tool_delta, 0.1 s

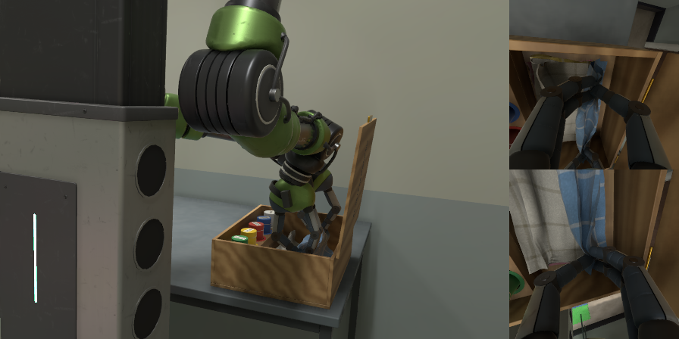R 110 319 867, 24 97 -8, 91 -25 -32, 0, tips 0 -10 141, 12 2 144, -12 2 145. L 173 319 1044, 23 97 -8, 92 -25 -32, 0, tips 0 6 141, 12 -7 145, -12 -5 145. Base. Camera 1200, 1 18 98, 100 -5 0

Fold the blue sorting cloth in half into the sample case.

R500482506511500500500t500515492i500488494m500486493 L501483506510500500500t500485493i500516492m500514494 B500500500
